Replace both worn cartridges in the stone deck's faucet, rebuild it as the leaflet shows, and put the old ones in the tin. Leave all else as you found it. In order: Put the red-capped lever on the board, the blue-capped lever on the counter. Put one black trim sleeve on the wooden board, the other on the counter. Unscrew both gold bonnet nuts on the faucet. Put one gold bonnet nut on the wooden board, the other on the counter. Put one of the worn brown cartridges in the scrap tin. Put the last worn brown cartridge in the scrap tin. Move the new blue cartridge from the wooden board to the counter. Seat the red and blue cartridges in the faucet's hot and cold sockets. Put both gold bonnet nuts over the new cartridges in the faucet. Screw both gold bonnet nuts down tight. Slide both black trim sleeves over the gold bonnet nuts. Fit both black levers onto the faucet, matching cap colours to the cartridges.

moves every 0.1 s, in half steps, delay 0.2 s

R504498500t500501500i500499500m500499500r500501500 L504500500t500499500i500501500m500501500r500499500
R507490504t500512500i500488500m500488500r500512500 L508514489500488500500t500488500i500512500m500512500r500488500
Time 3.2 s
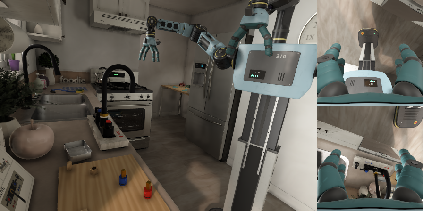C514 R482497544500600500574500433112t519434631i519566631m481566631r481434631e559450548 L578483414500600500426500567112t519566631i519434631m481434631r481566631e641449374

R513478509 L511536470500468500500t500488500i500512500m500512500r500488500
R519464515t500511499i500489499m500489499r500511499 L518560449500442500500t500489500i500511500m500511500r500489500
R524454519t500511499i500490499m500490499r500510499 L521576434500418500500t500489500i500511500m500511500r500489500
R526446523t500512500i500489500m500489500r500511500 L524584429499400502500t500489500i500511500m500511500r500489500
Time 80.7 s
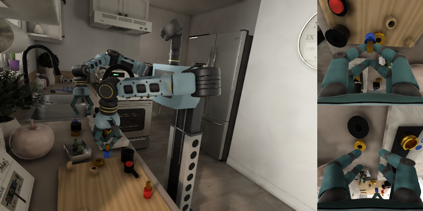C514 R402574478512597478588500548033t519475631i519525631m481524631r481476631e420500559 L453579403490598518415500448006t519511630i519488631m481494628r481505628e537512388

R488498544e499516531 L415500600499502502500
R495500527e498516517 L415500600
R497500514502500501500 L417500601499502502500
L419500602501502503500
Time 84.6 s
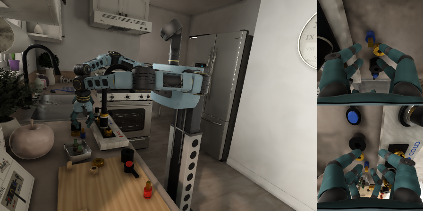C514 R400575485510598482588500548033t519475631i519525631m481524631r481476631e420502564 L411583458490598518411499455032t519524631i519475631m481476631r481524631e488517422

R543526398 L591486410501526498500e571478413
R543526396 L594494407501528498500e577484419
R541526404 L595496410501532498500e579490427
R538522416 L595498410501532498500e583500433
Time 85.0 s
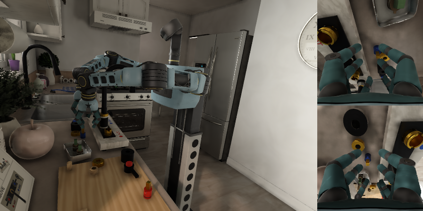C514 R405579470510598482588500548033t519475631i519525631m481524631r481476631e419503553 L423579445492598519406499466032t519524631i519475631m481476631r481524631e497513410

R532518431 L593498409499534497500
R523512449 L593500409499534497500
R513508471 L593500409499536497500
R507502488 L593500409499536497500
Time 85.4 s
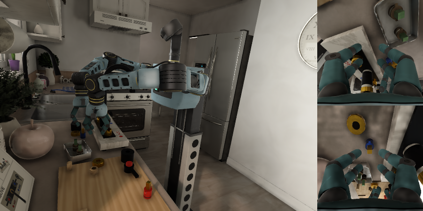C514 R412583454510598482588500548033t519475631i519525631m481524631r481476631e421506536 L441579427496598521401499488032t519524631i519475631m481476631r481524631e516512395

L592498411499538497500
L594498412499538497500
L594498412499536497500
L593500409499536497500
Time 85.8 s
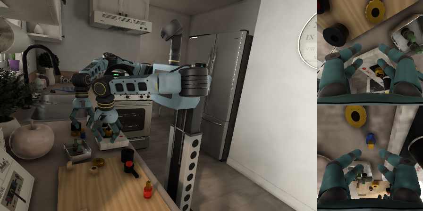C514 R412584452510598482588500548033t519475631i519525631m481524631r481476631e421506535 L455579413501598521400499507032t519524631i519475631m481476631r481524631e528513390

L593500409499536497500
L592500411499534497500e573502495
L592498411501532498500
L592498411499532497500
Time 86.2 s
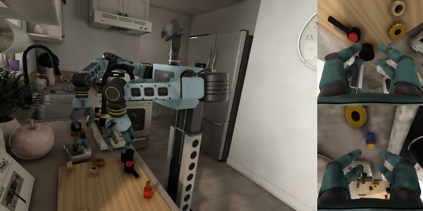C514 R412584452510598482588500548033t519475631i519525631m481524631r481476631e421506535 L471579397505598520404499529032t519524631i519475631m481476631r481524631e543515387

L592498411498530499500
L592500411498528499500
L587502417499524497500
L581504423499520497500
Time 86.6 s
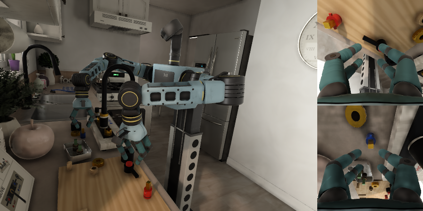C514 R412583452510598482588500548033t519475631i519525631m481524631r481476631e421506535 L489578379509598519412499548032t519524631i519475631m481476631r481524631e559517387

L563510441499514497500
L545514458498508499500
L526512477
L514506491498502499500
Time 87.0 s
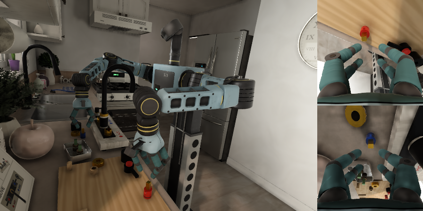C514 R412583452510598482588500548033t519475631i519525631m481524631r481476631e421507535 L500580368511598518417499556032t519524631i519475631m481476631r481524631e564518388

hold
hold
hold
hold
L498498504
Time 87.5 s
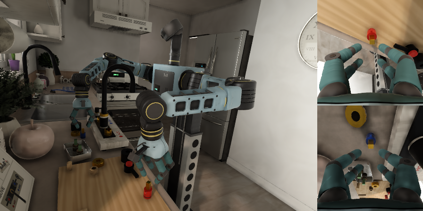C514 R412583452510598482588500548033t519475631i519525631m481524631r481476631e421507535 L502581366512598517418500557032t519524631i519475631m481476631r481524631e566519388

R499500506 L497498505
L496498507
hold
hold
hold
